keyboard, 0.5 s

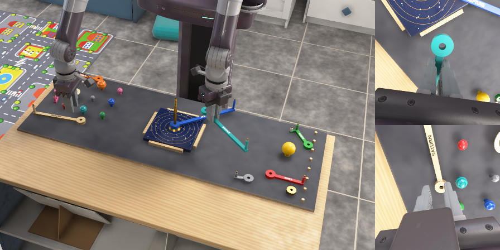R -348 1075 1280, 0 100 0, 23 -1 97, 25. L 127 1011 1176, 0 100 -1, 84 0 55, 11. Base. Camera 1156, 3 67 75, 100 -5 0

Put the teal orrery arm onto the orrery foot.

L> a55 r16 w16 e40 x11
